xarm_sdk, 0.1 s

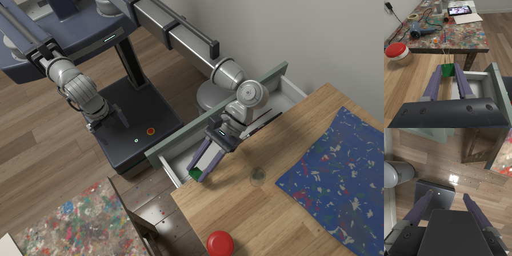R 472 -91 815, 0 0 -100, 18 -98 0, 80. L 780 37 916, 12 -81 -57, -99 -15 0, 31. Camera 979 -45 1536, -44 21 -87, 57 82 -10
right.set_servo_cartesian([471.9, -90.7, 814.6, -179.8, -0.1, 10.2])
right.set_gripper_position(850)
left.set_servo_cartesian([779.8, 36.7, 916.1, -179.7, -55.1, -81.8])
left.set_gripper_position(332)

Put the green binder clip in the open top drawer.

right.set_servo_cartesian([471.9, -90.8, 814.5, -179.8, -0.1, 10.2])
left.set_servo_cartesian([738.1, 42.0, 912.3, -179.7, -54.0, -86.3])
left.set_gripper_position(2)
